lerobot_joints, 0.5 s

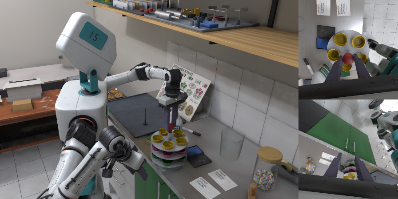R joints 135 114 -88 131 120 -105 -17, 263 -369 212, 34 37 -86, -73 68 0, 44. L joints 107 1 -81 71 104 -104 -163, 445 -47 210, 0 0 -100, -83 -55 0, 37. Torso joints 386. Base. Camera 196 -1117 878, 12 89 -43, 99 -12 2
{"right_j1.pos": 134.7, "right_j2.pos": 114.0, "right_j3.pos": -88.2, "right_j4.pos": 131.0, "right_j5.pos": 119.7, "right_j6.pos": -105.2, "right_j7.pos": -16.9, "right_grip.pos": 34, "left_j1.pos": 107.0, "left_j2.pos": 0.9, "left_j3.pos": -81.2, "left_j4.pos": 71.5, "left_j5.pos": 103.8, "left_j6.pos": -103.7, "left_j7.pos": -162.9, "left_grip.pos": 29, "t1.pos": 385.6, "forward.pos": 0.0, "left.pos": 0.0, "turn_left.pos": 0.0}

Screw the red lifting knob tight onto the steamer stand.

{"right_j1.pos": 134.7, "right_j2.pos": 114.0, "right_j3.pos": -88.1, "right_j4.pos": 131.0, "right_j5.pos": 119.7, "right_j6.pos": -105.3, "right_j7.pos": -16.8, "right_grip.pos": 34, "left_j1.pos": 106.8, "left_j2.pos": 1.0, "left_j3.pos": -81.4, "left_j4.pos": 71.8, "left_j5.pos": 103.6, "left_j6.pos": -103.5, "left_j7.pos": -163.0, "left_grip.pos": 40, "t1.pos": 385.4, "forward.pos": 0.0, "left.pos": 0.0, "turn_left.pos": 0.0}
